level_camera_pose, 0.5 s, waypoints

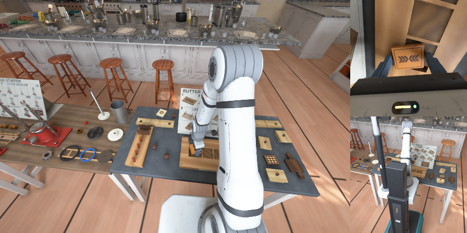R 119 728 441, 0 100 6, 20 6 -98, 77. Base. Camera 1563, 0 72 69, 100 0 0
R530682360500600506520506402077 B500500500

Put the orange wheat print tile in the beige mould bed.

R530682360501600506520506402057
